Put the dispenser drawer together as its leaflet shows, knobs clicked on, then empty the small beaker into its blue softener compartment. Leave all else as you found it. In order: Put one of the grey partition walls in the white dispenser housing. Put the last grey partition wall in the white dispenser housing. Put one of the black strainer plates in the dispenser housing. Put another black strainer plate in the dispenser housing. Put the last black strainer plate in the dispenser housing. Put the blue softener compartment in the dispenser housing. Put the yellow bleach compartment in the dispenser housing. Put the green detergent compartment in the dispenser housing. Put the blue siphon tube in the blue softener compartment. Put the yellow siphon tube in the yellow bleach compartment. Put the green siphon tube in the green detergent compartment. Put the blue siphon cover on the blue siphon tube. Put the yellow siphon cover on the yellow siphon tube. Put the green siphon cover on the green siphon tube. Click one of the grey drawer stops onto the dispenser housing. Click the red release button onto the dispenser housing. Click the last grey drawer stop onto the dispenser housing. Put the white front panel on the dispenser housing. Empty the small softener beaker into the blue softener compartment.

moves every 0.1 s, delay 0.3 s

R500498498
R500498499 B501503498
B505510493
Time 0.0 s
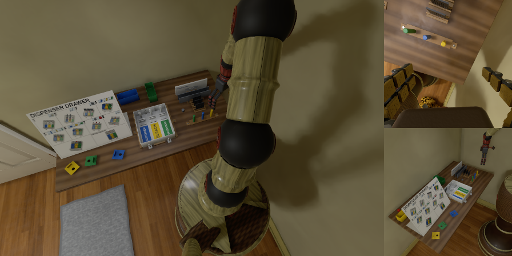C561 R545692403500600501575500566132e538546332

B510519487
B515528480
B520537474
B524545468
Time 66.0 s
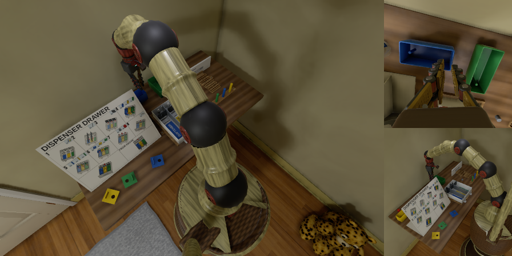C561 R429684425501600500557499582015e484568346

R501498500
hold
hold
hold
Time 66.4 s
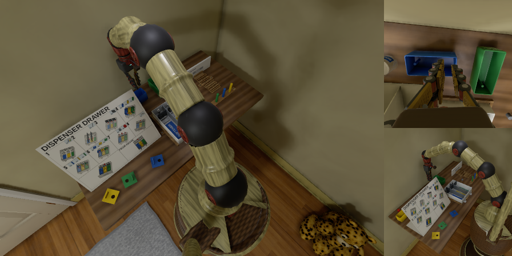C561 R426684426501600500564500577015e481571348

R502499500
hold
hold
hold
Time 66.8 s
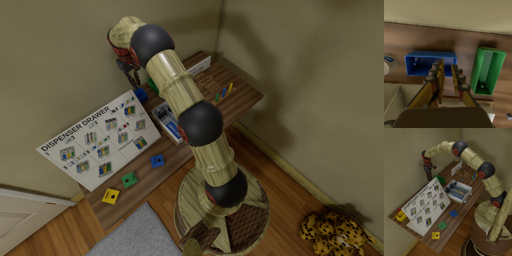C561 R425684426500600500564500577015e481571348

hold
hold
R505504501500502500500
R510510502500504500500
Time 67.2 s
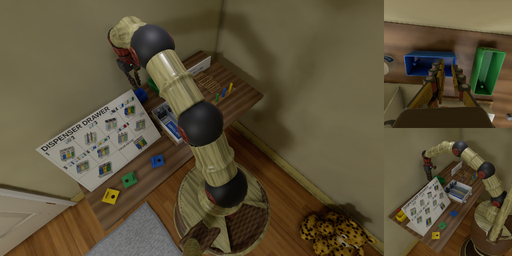C561 R426684426500600500564500577015e482571348

R515519502500505500500
R515523502501505501500
R511522501
R505515501500502500485
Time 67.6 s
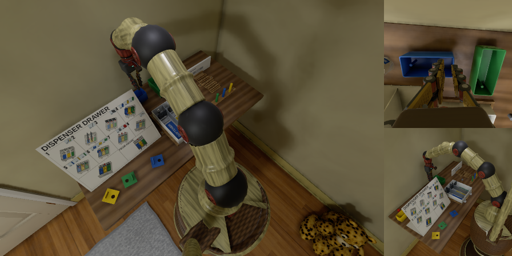C561 R428687427500600500567500574015e482572349

R502508500
R501504499
hold
hold
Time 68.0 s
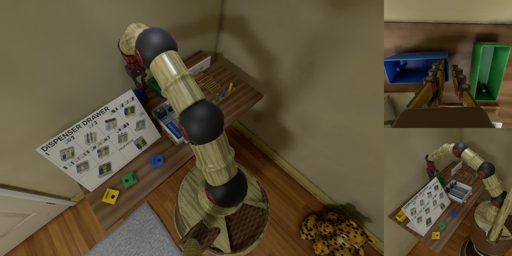C561 R431696428500600500570500571015e483575351

hold
hold
hold
hold
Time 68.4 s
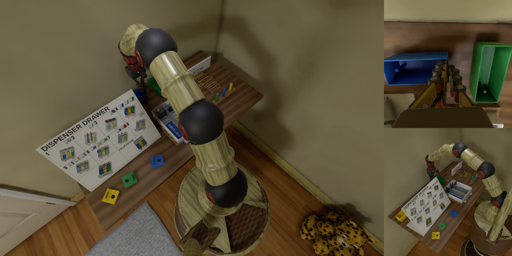C561 R432697428500600500570500571003e483575351

hold
hold
hold
R501491499
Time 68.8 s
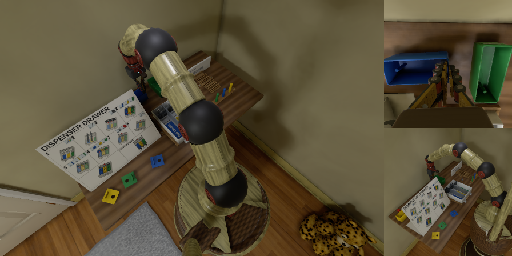C561 R432697428500600500570500571002e483575351

R502484497500502500500
R506480492500508500500
R512481485500515500500
R518481479500523500500
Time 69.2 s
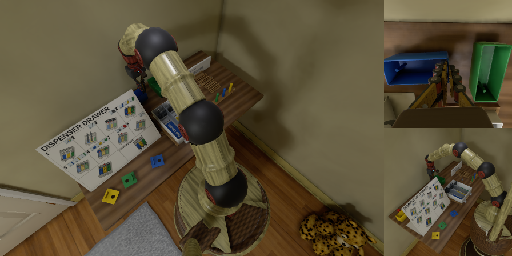C561 R432695427500600500570500571002e483575351

R522481473500530499500
R527481468500537499500
R530480463499541499500
R532478461499543499500
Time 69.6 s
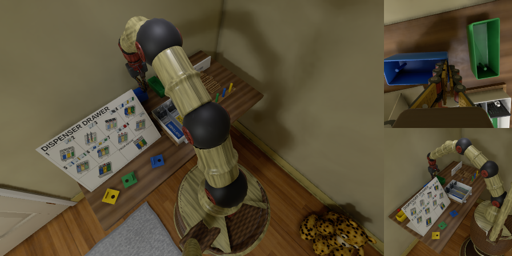C561 R437688421500600501587500550002e487566345

R533478459499543499500
R536480456499541499500
R539484452499539499500
R541487450499533499500
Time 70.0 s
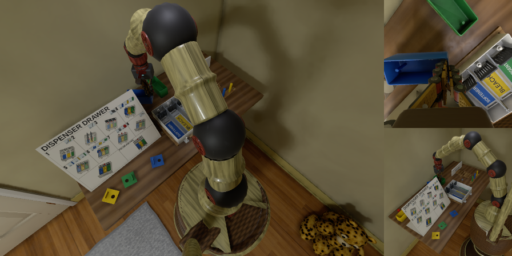C561 R449680406501600501600499492002e495553334

R542491449499526499500
R542496449499519499500
R541500449499513499500
R539502452499508499500
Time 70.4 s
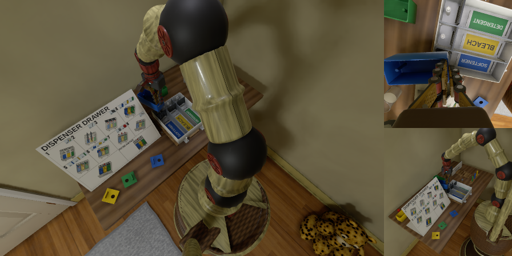C561 R466674386501600500582499443002e507541318

R535502457499506499500
R529502466499504500500
R522502474499503500500
R514504484
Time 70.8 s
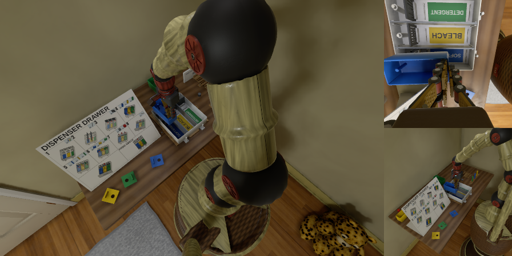C561 R482675365501600500570499429002e518534301

R507504492
R503502497
hold
hold
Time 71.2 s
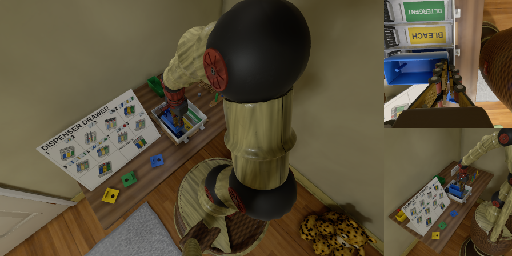C561 R490677356501600499567498426002e523532293

hold
hold
R501499500500501500500
hold
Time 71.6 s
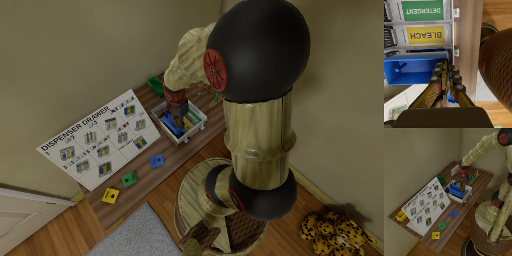C561 R490677356501600498567498426002e523533293

hold
hold
R500506499
R500515500499500500500
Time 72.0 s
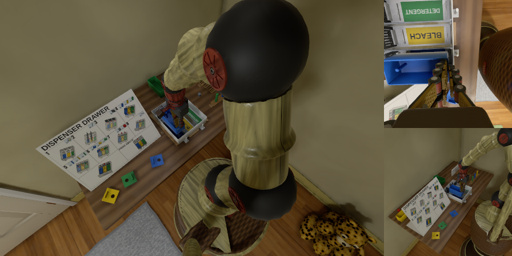C561 R490677356502600498567498426002e523533293

R500523500498500499500
R501525500498500499500
R501523499499500499500
R502518499499500500500
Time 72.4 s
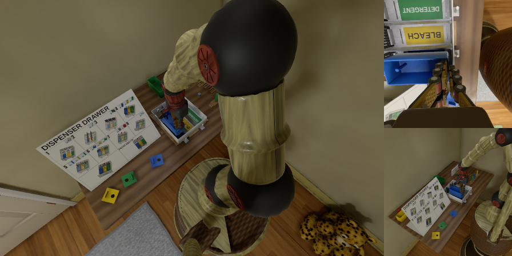C561 R490682356502600497567496426002e521534296

R501512499
R500506501500500500500
R499502501
R499500502
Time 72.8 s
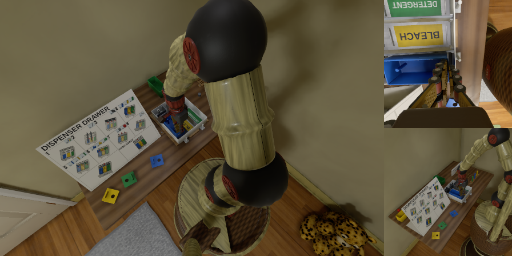C561 R490692356504600494567493426002e517538305

R499500502
R500500501
R501502499502500502500
R501503499503500503500
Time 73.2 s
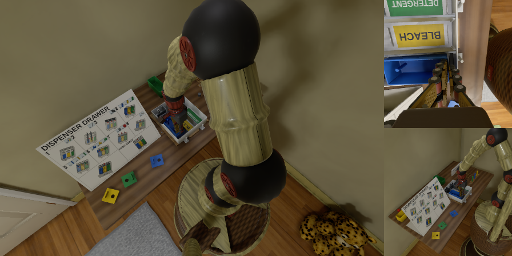C561 R490693357504600494567493426002e516539307

R501503499503500502500
R501501499502500501500
R501501499501500501500
R501501499501500501500
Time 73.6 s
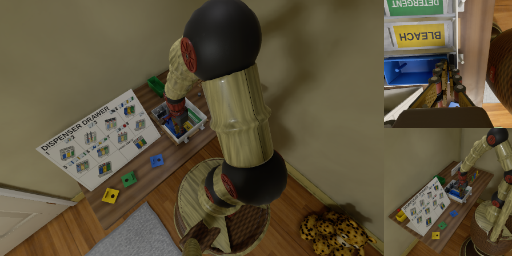C561 R490695356502600497567497426002e516539307

R501500499
hold
hold
R501499500500500500510
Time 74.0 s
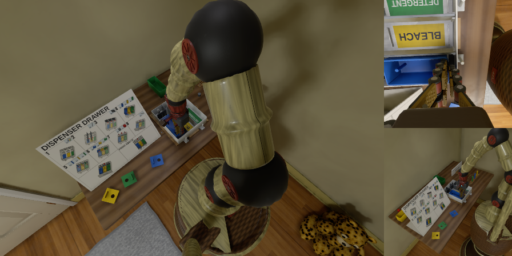C561 R490696356500600499567499426002e516539306

R501500500500500500507
R500500500
R499499501
R499499502
R500498501
R501491499
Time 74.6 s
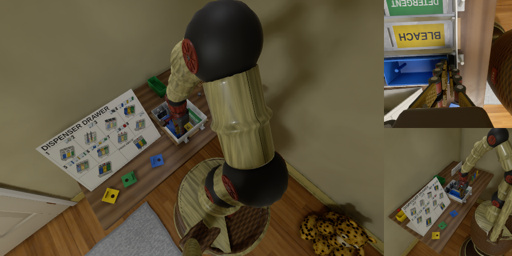C561 R490696356500600499567499426002e516539307

R500483499500500500503
R497478502
R492478508500499500500
R483482516
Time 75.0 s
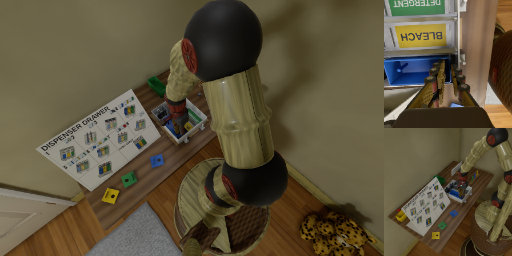C561 R490695356501600499567499426013e517539305

R475486523499498500500
R465486531500497500500
R458484537500497500500
R454482540500496501500
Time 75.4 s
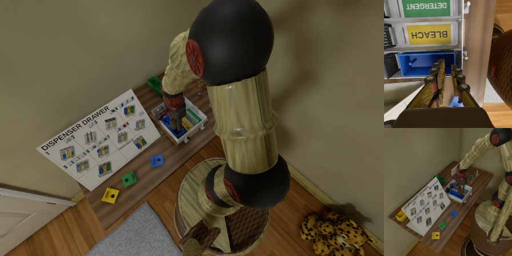C561 R486686360501600499568499426014e517536303

R453481542500496501500
R453481542501496501500
R453481542501496501500
R450482539500495501500
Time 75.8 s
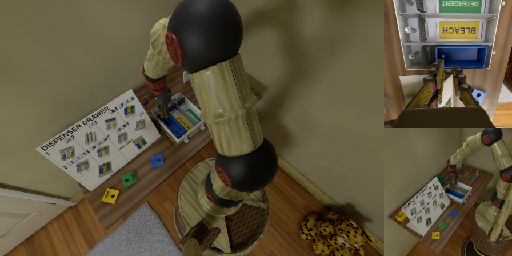C561 R469680375501600498571498430016e509539312

R447483536500493501500
R443486527501488501500
R440490517501482501500
R437495503501477501500
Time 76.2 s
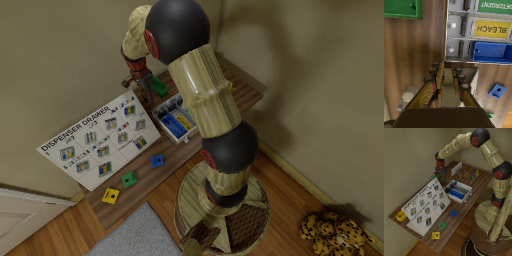C561 R448673392501600498575498434016e498545323

R436500491501473502500
R440505477501469502500
R444508467500467502500
R448511461500466501500
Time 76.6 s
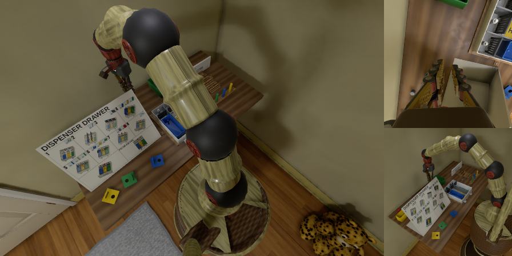C561 R422669400502600498589498455016e485554330

R451513458500466501500
R453515456500466502500
R454514456500467502500
R455513457500467502500
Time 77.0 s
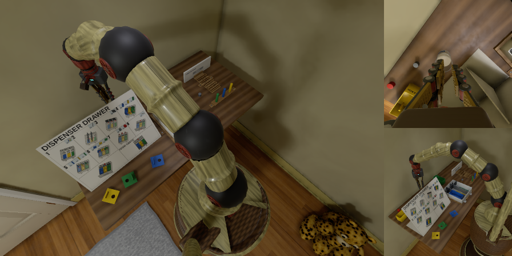C561 R398672388502600499600498500016e471561327

R456512459500468501500
R462511465500473501500
R469509471499478501500
R479505480499484501500
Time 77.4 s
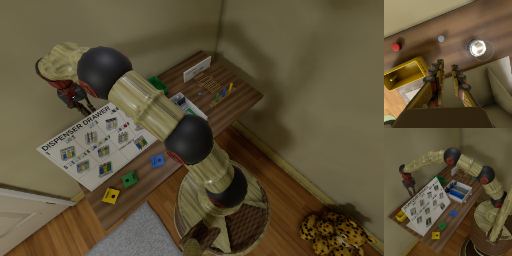C561 R377679370501600500588499547016e460567320

R488502487500490501500
R496500494500495501500
hold
hold
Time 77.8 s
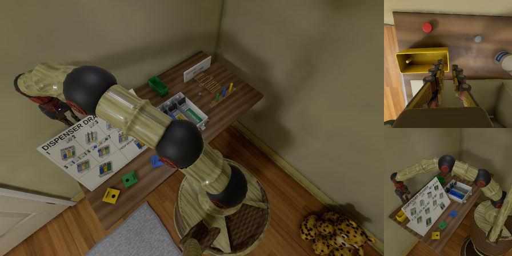C561 R363684357501600500567499574016e452574316

R501498500
R501499500
R503504502500502501500
R506510504500503501500
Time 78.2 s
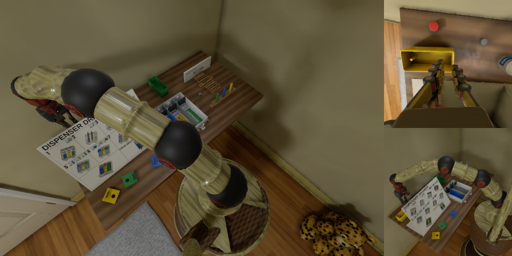C561 R361684356501600501564499577016e450575315

R507518506500504500500
R507523506500505500500
R505522504
R503514502500502501484
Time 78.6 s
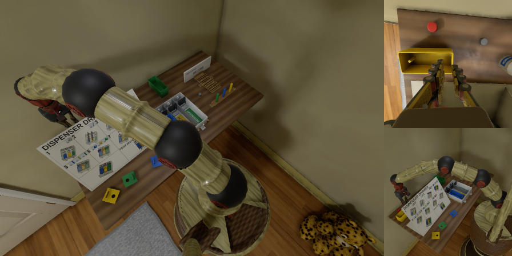C561 R362687357500600500565500576016e451575316

R502507500
R502502499
hold
R501498500
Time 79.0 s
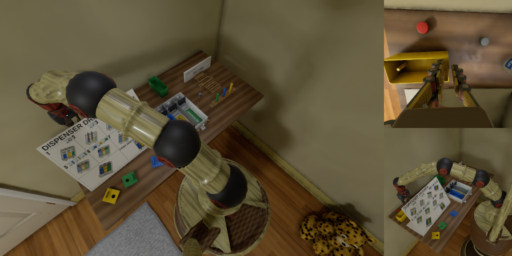C561 R364696358500600500569500572016e450579317

hold
hold
hold
hold
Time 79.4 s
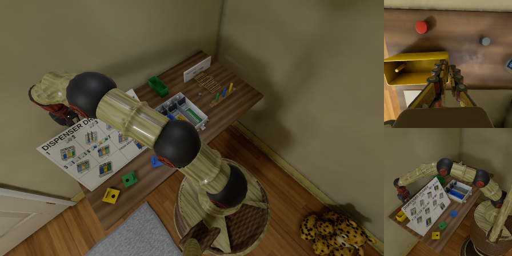C561 R364697358500600500569500572003e449580317

hold
R502490500
R502480500
R503465501
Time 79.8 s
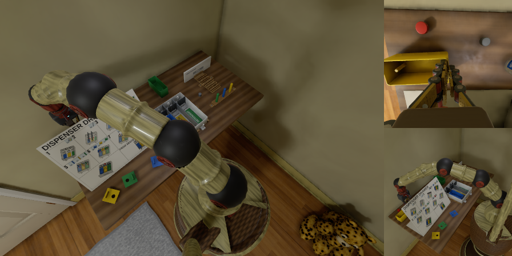C561 R364697358500600500569500572002e449580318

R507456503500502500500
R515453509500505500500
R524459515500508499500
R535470522499511499500
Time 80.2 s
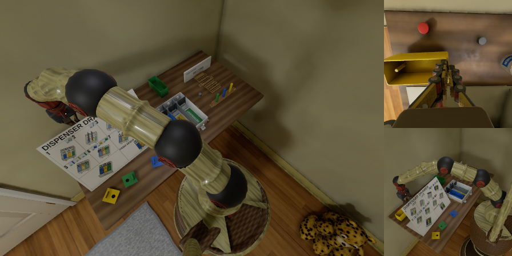C561 R364690358500600500569500572002e451576316

R543481528499514500500
R552491533500518500500
R557495536500520499500
R559498537500520499500
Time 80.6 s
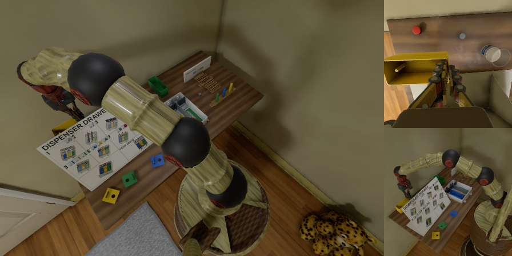C561 R373673365500600501577500564002e460566317

R558498538500520499500
R558498538501520499500
R559498538501520499500
R559498537501519499500
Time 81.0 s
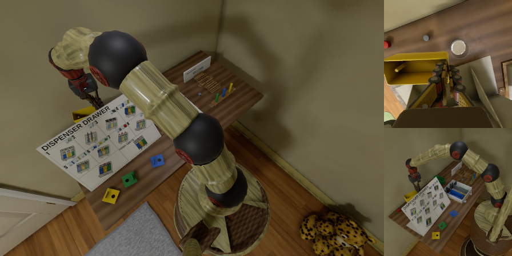C561 R395672380500600500591500540002e472558322

R559498537500520499500
R560498535500520499500
R562499531501521499500
R565498520501522499500
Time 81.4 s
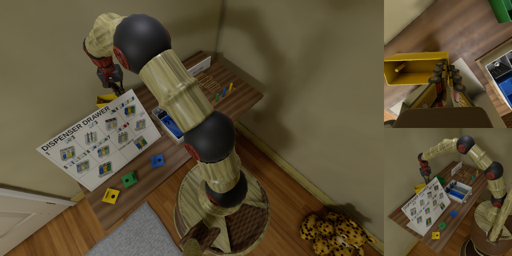C561 R420672396500600500599500512002e484554328

R568499508501522499500
R567500493501522499500
R565501480500521499500
R559501466500519499500
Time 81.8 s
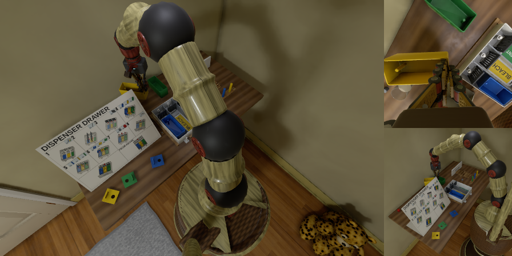C561 R446672408501600500598499481002e496551331

R553501456500517499500
R548502449500515499500
R545502446499513499500
R541501448499512499500
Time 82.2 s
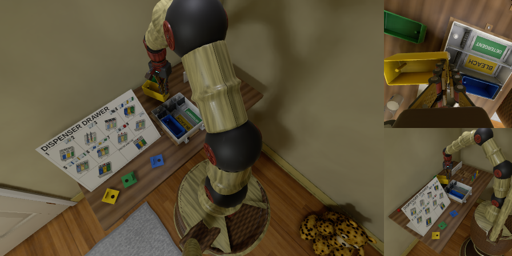C561 R472673401501600500588499452002e509543324

R538501452499512499500
R531501460499510499500
R524502470499507499500
R515503481499504499500
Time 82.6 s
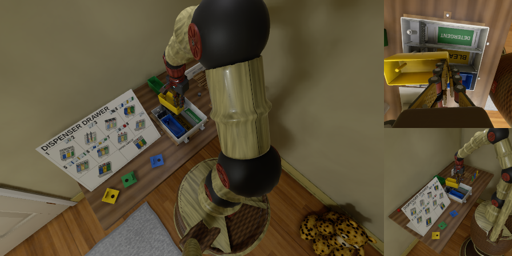C561 R492674381501600500576499435002e520536308

R508504490
R503503495500501500500
Re497496507
hold
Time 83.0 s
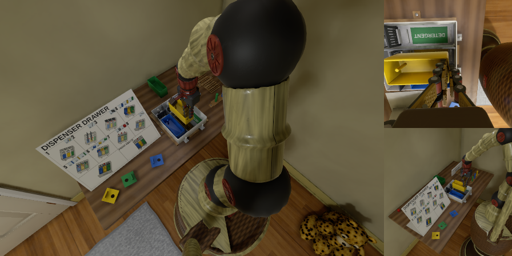C561 R502676369501600499567498426002e524534298

hold
hold
hold
hold
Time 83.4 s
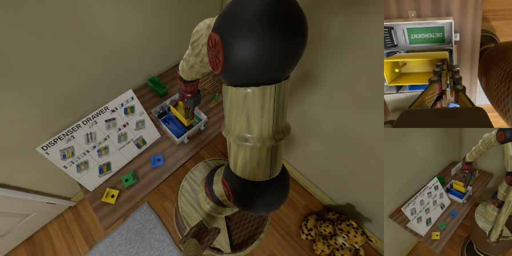C561 R503677367502600499567498426002e524533298

R501507499499500500500
R501515499499500499500
R501523499498500499500
R501525499499500499500
R501523499499500499500
R501518499
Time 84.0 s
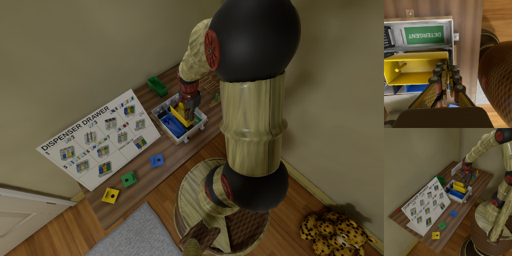C561 R503680367502600498567497426002e523534302

R501512499500500499500
R500507500
R499502501
R498500501
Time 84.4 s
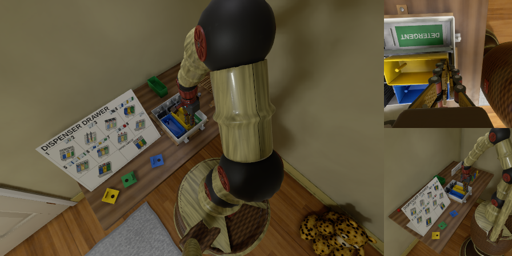C561 R503691367504600495567494426002e520538310

R499500501
R500500500500500501500
R501501499501500502500
R502503498503500502500
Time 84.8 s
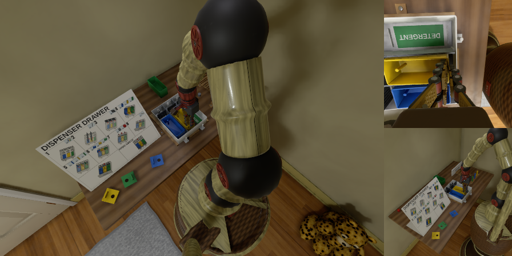C561 R503693368505600495567493426002e519539313

R502503498503500502500
R501501497502500502500
R501500498
R501500498501500501500
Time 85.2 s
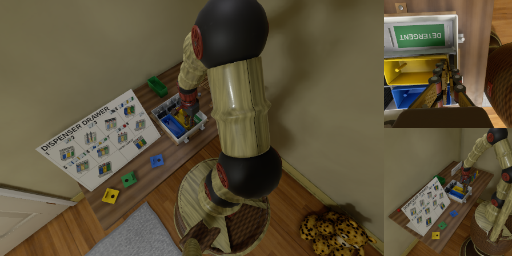C561 R503694367503600497567496426002e520540312

R501500499
hold
hold
R501499499500500500510
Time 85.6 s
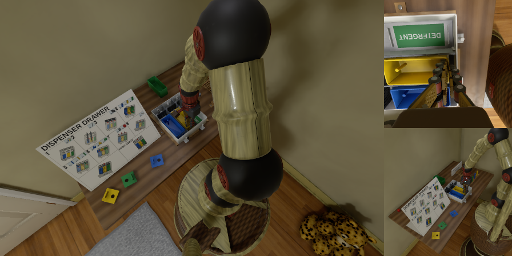C561 R503695367501600499567499426002e520540312

R501499499500500500507
R500499499
R499499500
R499499501
R499498501
R500490500
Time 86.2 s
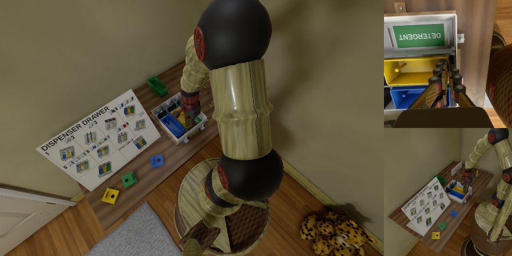C561 R503696367501600499567499426002e520540312

R500482500500500500503
R498479503
R494482508
R487488519
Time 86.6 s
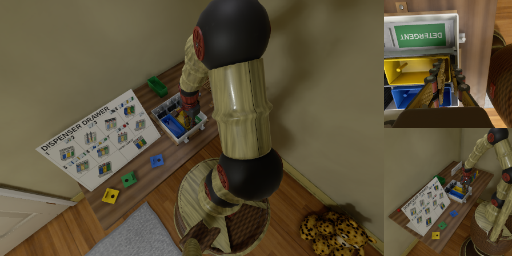C561 R503695367501600499567499426013e521539311

R480494530
R473497541
R467497549
R464496553501499501500
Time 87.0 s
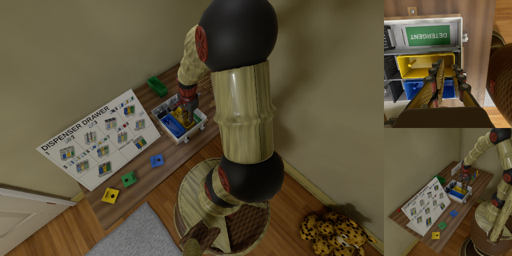C561 R499687372501600499567499426016e520538310

R462495555
R462495555
R462495556
R462495555
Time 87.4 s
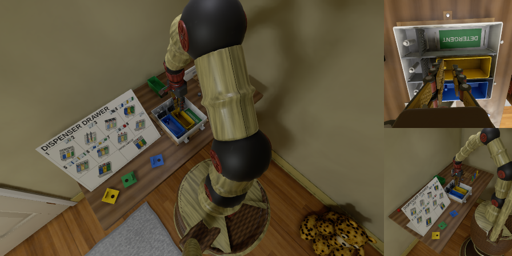C561 R486687391501600499567498426016e513544323

R463495553
R468496546502500501500
R474496538
R482496526
